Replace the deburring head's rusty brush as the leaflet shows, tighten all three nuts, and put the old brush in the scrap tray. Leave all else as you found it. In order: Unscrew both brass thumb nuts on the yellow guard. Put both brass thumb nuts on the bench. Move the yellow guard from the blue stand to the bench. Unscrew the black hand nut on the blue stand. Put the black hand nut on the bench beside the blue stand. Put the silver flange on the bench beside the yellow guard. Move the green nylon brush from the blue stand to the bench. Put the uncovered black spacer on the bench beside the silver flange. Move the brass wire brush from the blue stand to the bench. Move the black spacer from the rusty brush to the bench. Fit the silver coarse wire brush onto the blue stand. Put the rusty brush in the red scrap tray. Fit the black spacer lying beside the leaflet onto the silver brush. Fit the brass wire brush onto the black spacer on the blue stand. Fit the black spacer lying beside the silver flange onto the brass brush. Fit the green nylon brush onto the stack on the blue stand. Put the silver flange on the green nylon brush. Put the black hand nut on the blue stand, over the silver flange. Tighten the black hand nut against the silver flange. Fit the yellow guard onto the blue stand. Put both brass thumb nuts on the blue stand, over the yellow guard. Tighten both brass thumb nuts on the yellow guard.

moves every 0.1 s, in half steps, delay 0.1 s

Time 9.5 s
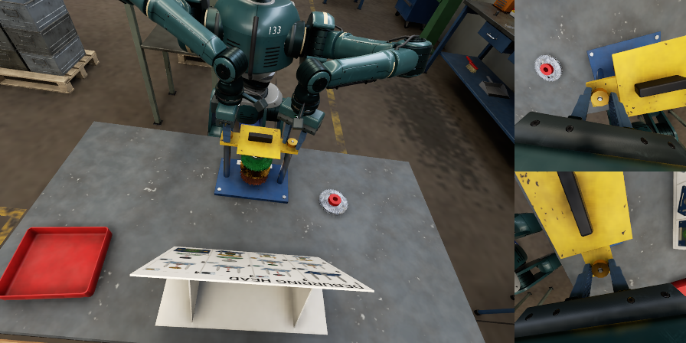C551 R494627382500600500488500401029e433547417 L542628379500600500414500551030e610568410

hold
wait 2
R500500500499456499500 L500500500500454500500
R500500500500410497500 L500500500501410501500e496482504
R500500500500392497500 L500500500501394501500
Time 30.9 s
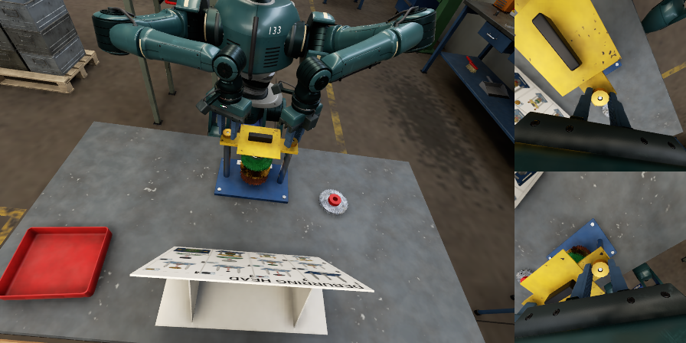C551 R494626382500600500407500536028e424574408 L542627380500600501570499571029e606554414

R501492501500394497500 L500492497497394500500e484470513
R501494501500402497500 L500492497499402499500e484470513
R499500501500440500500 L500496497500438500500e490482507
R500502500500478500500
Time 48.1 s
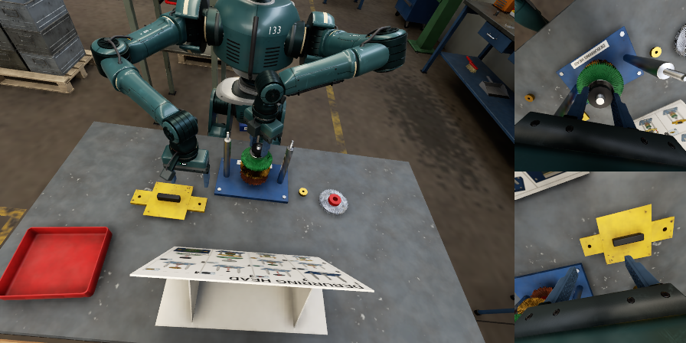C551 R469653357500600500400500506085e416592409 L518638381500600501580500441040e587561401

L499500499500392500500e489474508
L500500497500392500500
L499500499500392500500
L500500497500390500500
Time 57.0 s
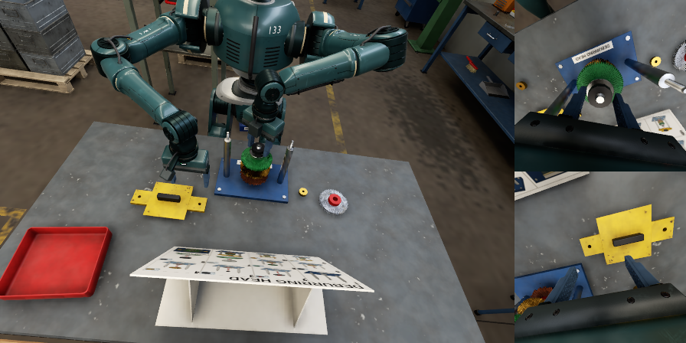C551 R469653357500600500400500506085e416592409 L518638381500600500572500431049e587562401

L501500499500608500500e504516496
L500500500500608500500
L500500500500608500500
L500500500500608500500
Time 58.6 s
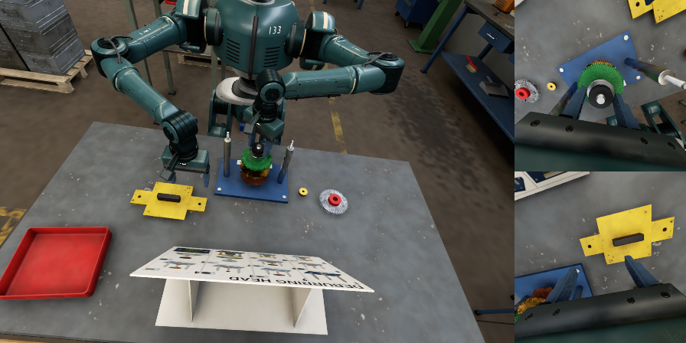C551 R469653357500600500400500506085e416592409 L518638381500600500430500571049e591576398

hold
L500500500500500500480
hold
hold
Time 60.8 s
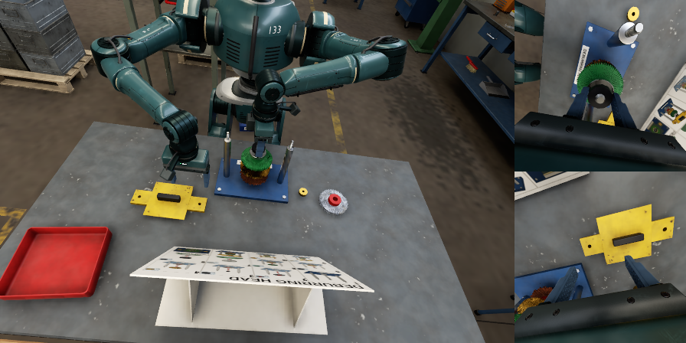C551 R469653357500600500400500506085e416592409 L518638381500600500523500403041e588565400

L499502499499392501500e493478507
L499502499499392501500
L499502499500392500500
L500502497500390500500
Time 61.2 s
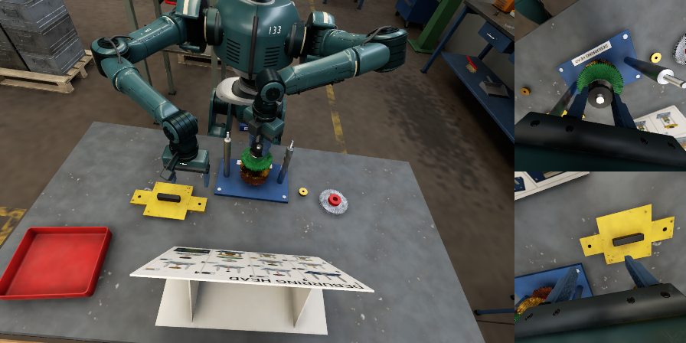C551 R469653357500600500400500506085e416592409 L518637381500600500580500440041e587562401

L500502497500390500500e489474508
L500502497500392500500
L500502497500392500500
L500502497499392501500
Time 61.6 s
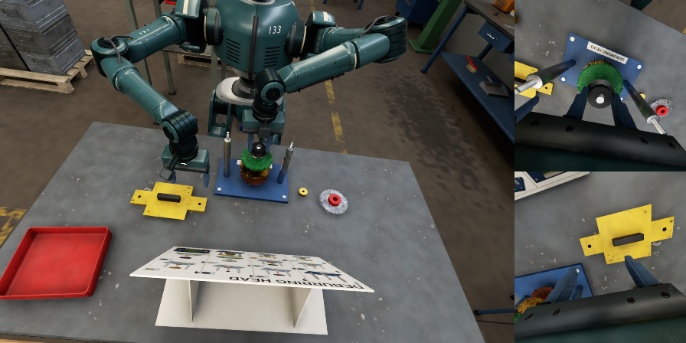C551 R469653357500600500400500506085e416592409 L518637381500600500598500517041e585557403

L500502497499392501500
L500502497500392500500e482470513
L500502497499400501510
L500502497499436501508
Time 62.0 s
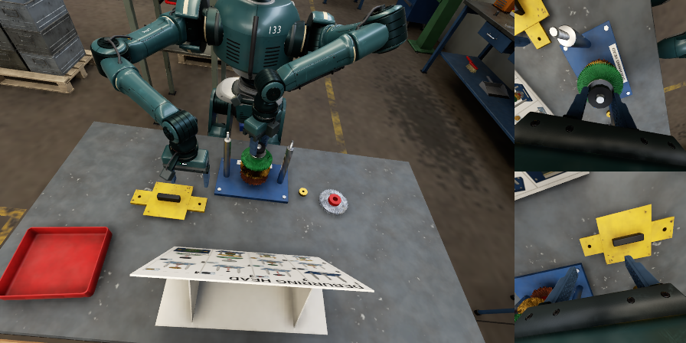C551 R469653357500600500400500506085e416592409 L518637381500600501556499583041e582552405

L499502499500476500500
L500500500
L501500501500508500500
L501500501500546500500
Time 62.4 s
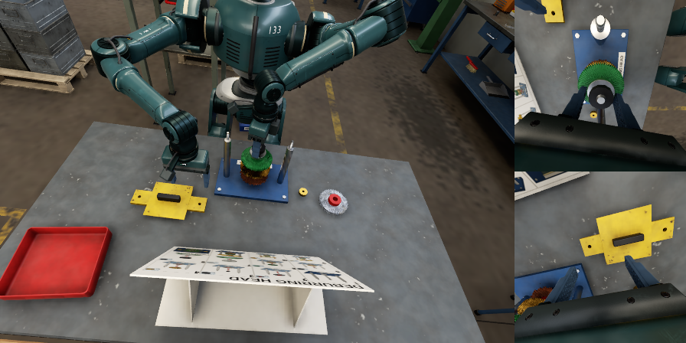C551 R469653357500600500400500506085e416592409 L518638381500600500530500595049e580549406

L500500500500586500500
L500500500500604500500
L500500500500608500500
L500500500500608500500
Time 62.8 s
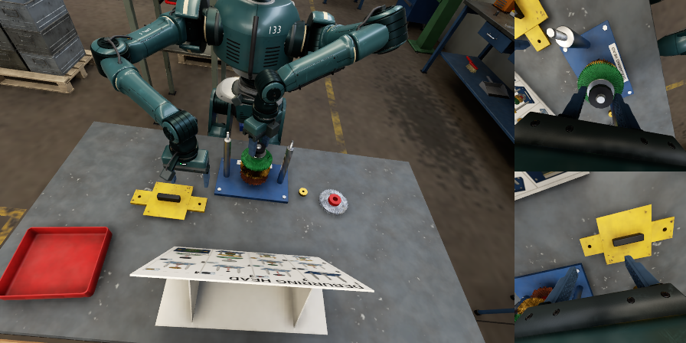C551 R469653357500600500400500506085e416592409 L518637381500600500574500567049e583553404

L500500500500608500500e510520493
L500500500499608499500
L500500500499608499500
L500500500500608500500
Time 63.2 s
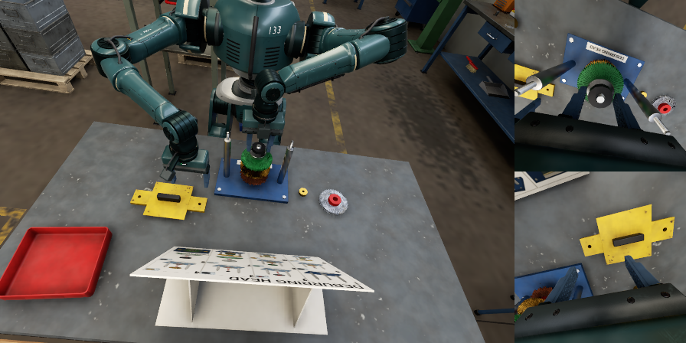C551 R469653357500600500400500506085e416592409 L518637381501600500599499483049e586560402

L500502500500608500500
L500500500500608500500
L500500500500608500500e507516496
L501500499500606500500
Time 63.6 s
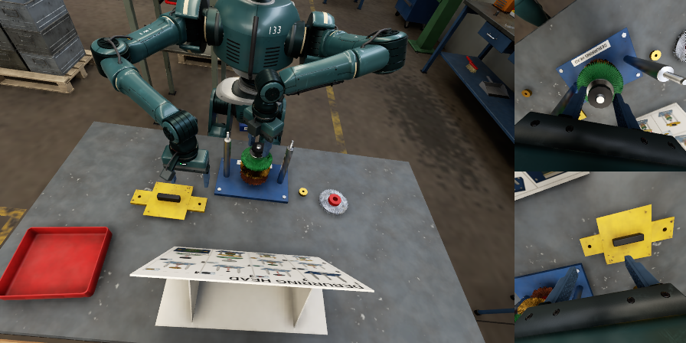C551 R469653357500600500400500506085e416592409 L518637381500600500556500417049e588565400

L500500500500608500500
L500500500500610500500
L500500500500610500500e501514496
L500500500500610500500
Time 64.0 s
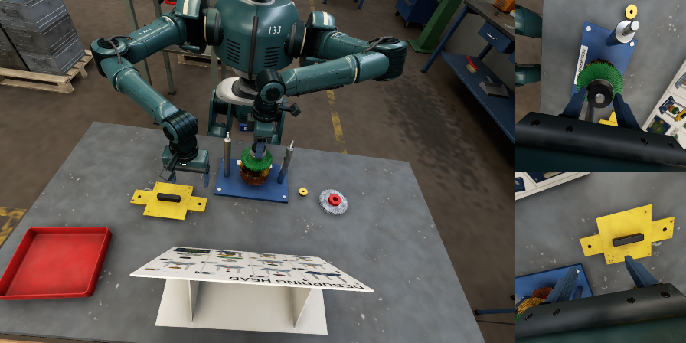C551 R469653357500600500400500506085e416592409 L518637381500600500479500402049e590568399

L500500500500608500500
L500500500499608499500
L500502500499608499500e500510497
L500500500500608500500
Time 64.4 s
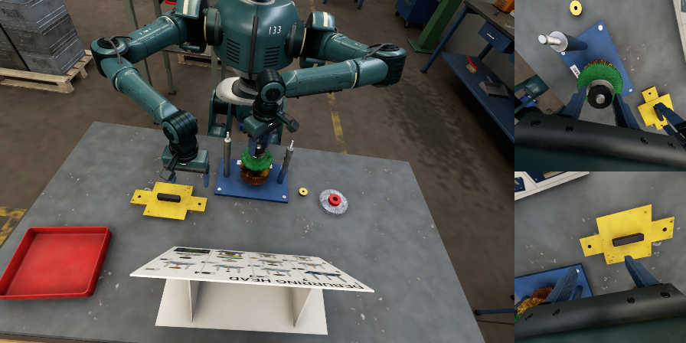C551 R469653357500600500400500506085e416592409 L518637381500600500415500447049e590572399

L500500500501608499500
L500500500500608500500
L500500500500610500500
L500500500499608499500e501508499
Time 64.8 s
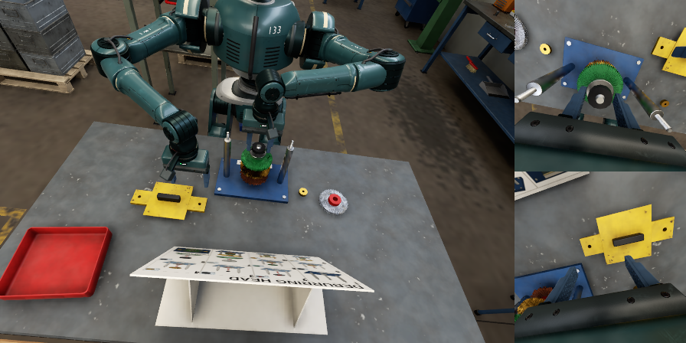C551 R469653357500600500400500506085e416592409 L518637381500600500401500514049e591574398

L500500500499600499500
L500500500500564500500
hold
hold
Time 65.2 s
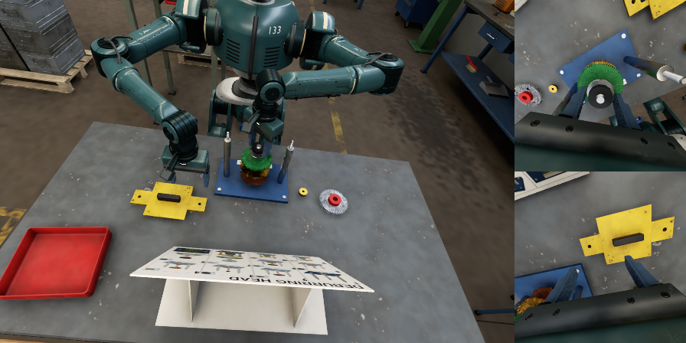C551 R469653357500600500400500506085e416592409 L518637381500600500432500573049e591576398

L500500500500500500480
hold
hold
L501500499
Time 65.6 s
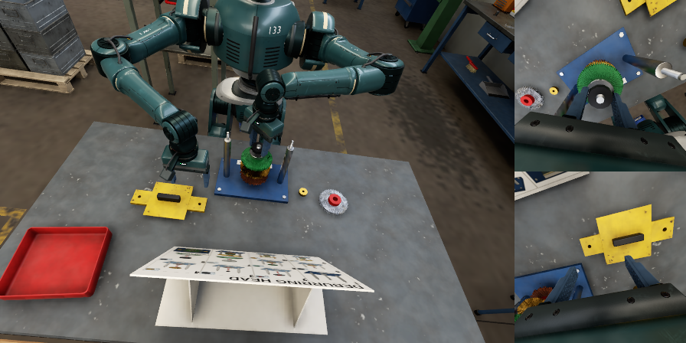C551 R469653357500600500400500506085e416592409 L518637381500600500433500574042e591576398

hold
hold
L501500499500454500500
L501500499500410500500e496486501
L501500499500392500500
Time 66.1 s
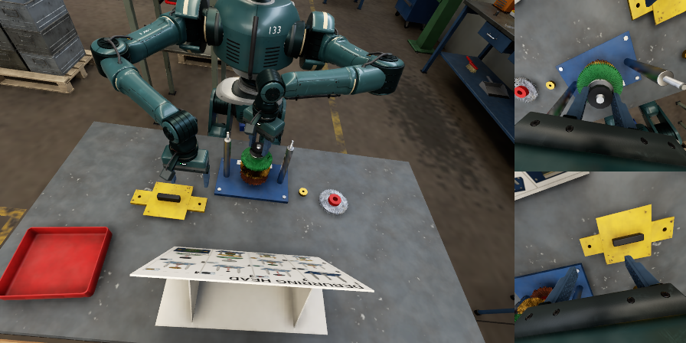C551 R469653357500600500400500506085e416592409 L518637381500600500418500558041e591576398

L501500499500390500500
L501500499500390500500
L500500500500392500500e496480504
L500500500500390500500
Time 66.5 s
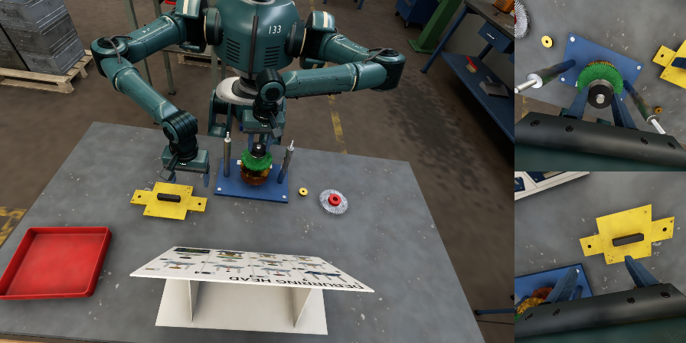C551 R469653357500600500400500506085e416592409 L518637381500600500404500472041e590572398

L500500500501390501500
L500500500501390501500
L499500499500392500500e494484503
L499500499500392500500
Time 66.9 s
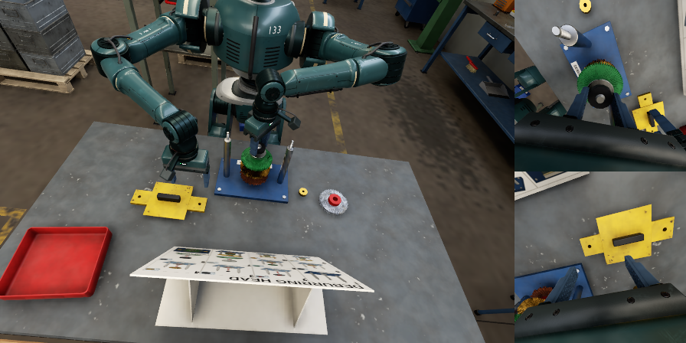C551 R469653357500600500400500506085e416592409 L518637381500600500454500411041e590569399

L499500499500390500500
L499500499500390500500e494480506
L499500499500392500500
L499500499499392501500
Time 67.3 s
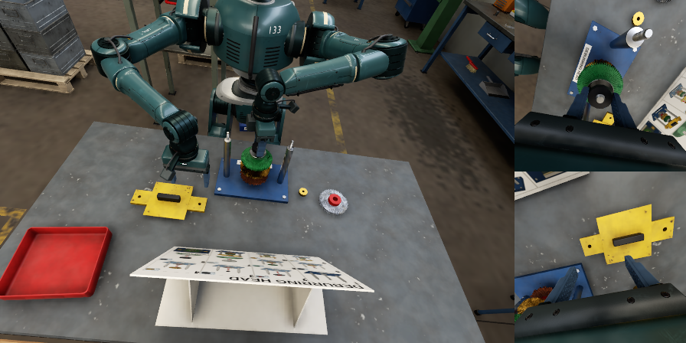C551 R469653357500600500400500506085e416592409 L519637381500600500523500403041e589566400

L499500499499392501500e494480506
L499502499500392500500
L499502499500392500500
L500502497499392501500e491476508
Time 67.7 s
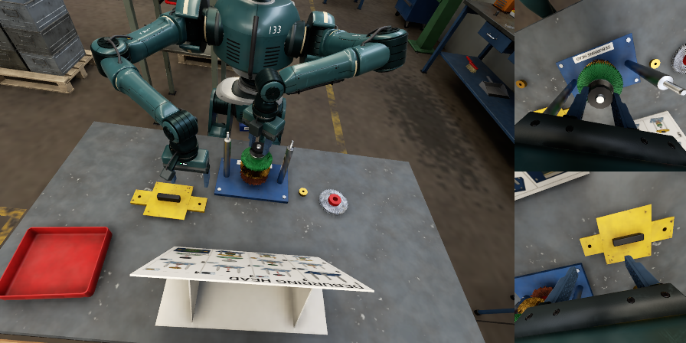C551 R469653357500600500400500506085e416592409 L518637381500600500591500458041e587561401

L500502497499392501500
L500502497500392500500
L500502497500390500500
L500502497499392501500e486472511
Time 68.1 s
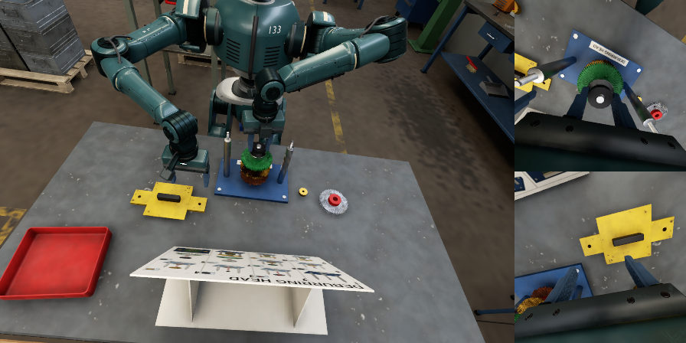C551 R469653357500600500400500506085e416592409 L518637381500600500596500526041e585557403

L500502497499390501500
L500502497499390501500
L500502497499398501510
L500502497499438501508
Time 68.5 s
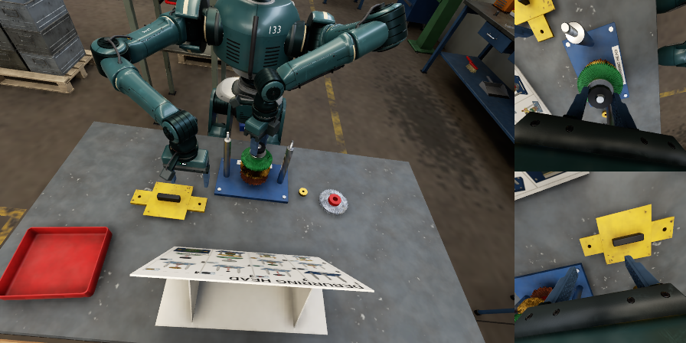C551 R469653357500600500400500506085e416592409 L518637381500600500540499592042e581551406

L500502497499476501500
hold
L500498503500508500500
L500500503500546500500
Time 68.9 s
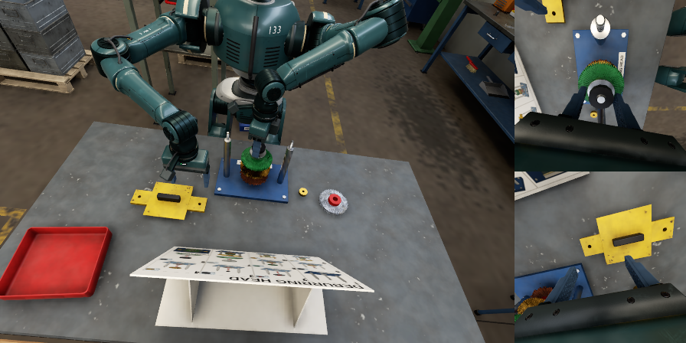C551 R469653357500600500400500506085e416592409 L518637381500600500532500595049e581550406

L500500500500586500500
L501500499500604500500
L501500499500606500500e511522492
L500500500500608500500
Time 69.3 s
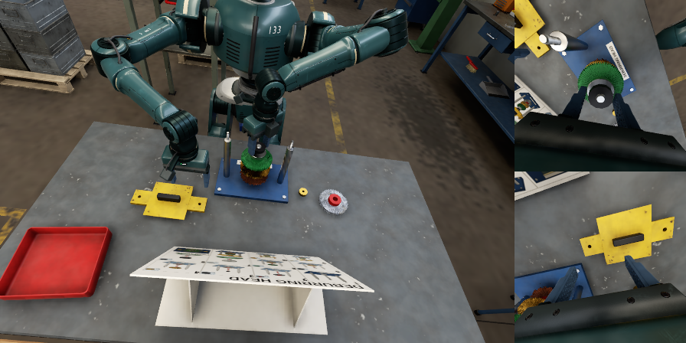C551 R469653357500600500400500506085e416592409 L518637381500600500580500560049e584554404

L499500499499610499500
L500502500499608499500
L500502500500608500500
L500500500500610500500
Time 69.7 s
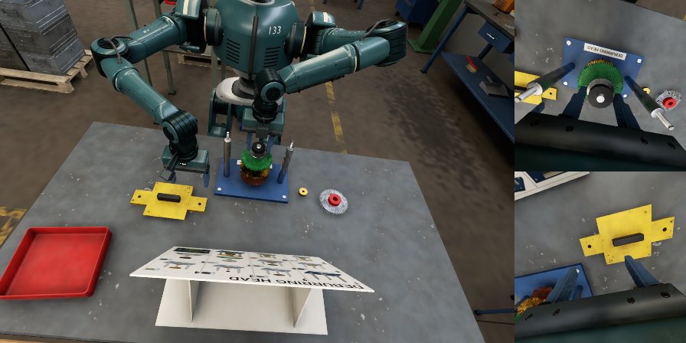C551 R469653357500600500400500506085e416592409 L518637381500600500599500484049e586559402

L500500500500608500500e506516494
L500500500500608500500
L500500500500608500500
L500500500500608500500
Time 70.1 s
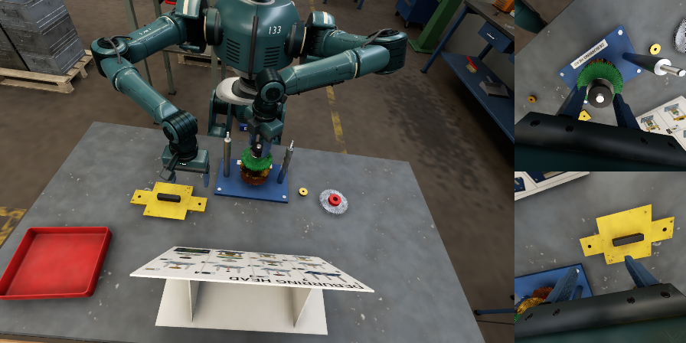C551 R469653357500600500400500506085e416592409 L518637381500600500548500412049e588565400

L500500500499610499500
L500500500499608499500e503510497
L500500500500608500500
L500500500500608500500
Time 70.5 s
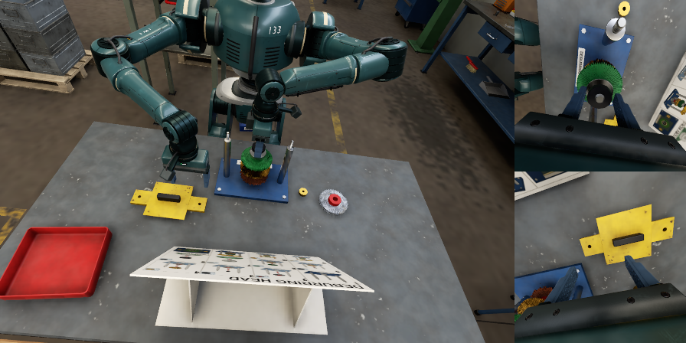C551 R469653357500600500400500506085e416592409 L518637381500600500469500405049e589568399

L500500500500608500500
L500500500501608499500
L500500500501608499500e503512497
L500500500500608500500
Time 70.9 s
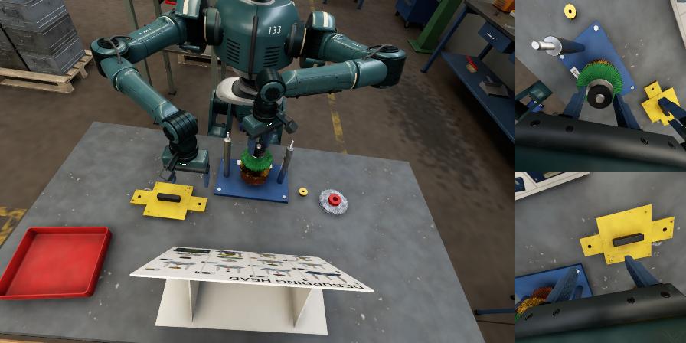C551 R469653357500600500400500506085e416592409 L518637381500600501410500456049e590572399

L500500500500608500500
L500502500500608500500
L500500500500608500500e501508499
L500500500499610499500
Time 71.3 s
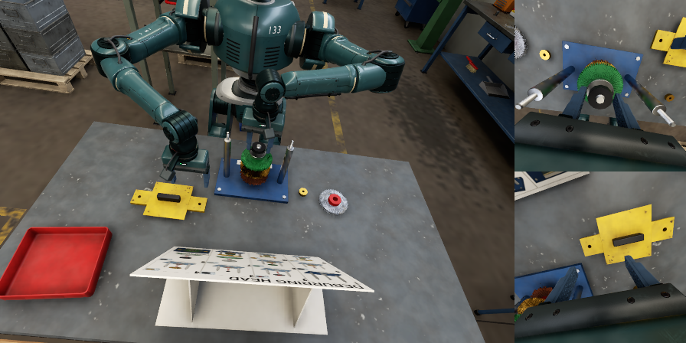C551 R469653357500600500400500506085e416592409 L518637381500600501406500534049e591575398

L500500500499602499500
L500500500500562500500
L500500500500522500500
L500500500500504500500
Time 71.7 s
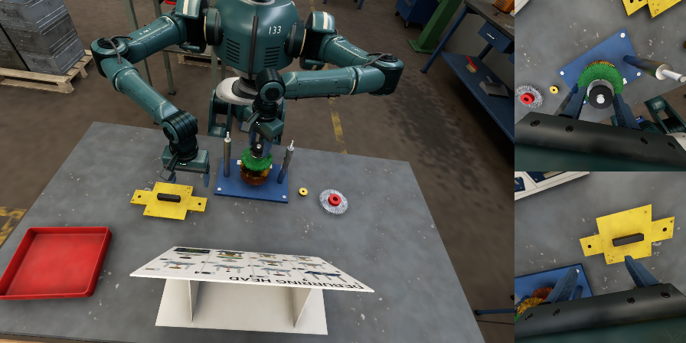C551 R469653357500600500400500506085e416592409 L518637381500600500432500574049e591576398

L500500500500500500480
L500500500
hold
hold
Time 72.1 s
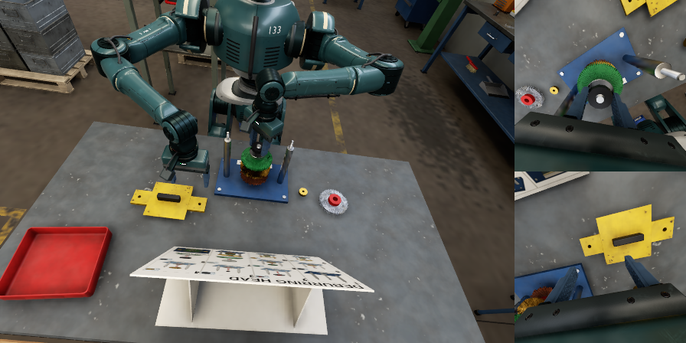C551 R469653357500600500400500506085e416592409 L518637381500600500433500574041e591577398

hold
hold
L501500499500454500500
L501500499500408500500e500486503
L501500499500390500500
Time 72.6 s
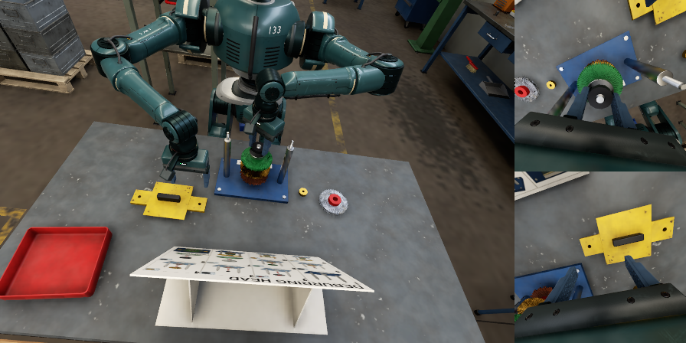C551 R469653357500600500400500506085e416592409 L518637381500600500412500548041e591575398

L501500499500390500500
L500498500500388500500e497484503
L500498500500388500500
L500498500500388500500
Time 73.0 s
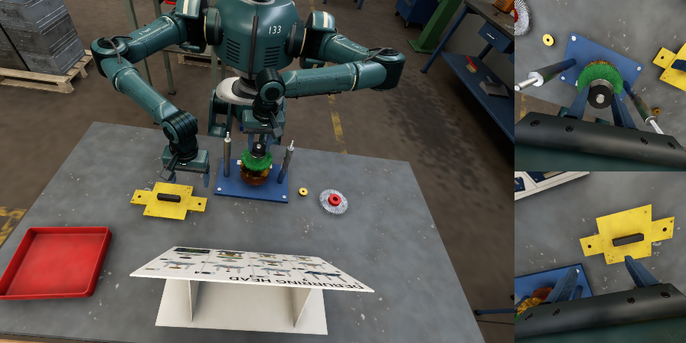C551 R469653357500600500400500506085e416592409 L518637381500600500402500479041e590573398

L500498500500388500500e496482504
L500498500499390501500
L499498499499390501500
L499498499500388500500e496480504
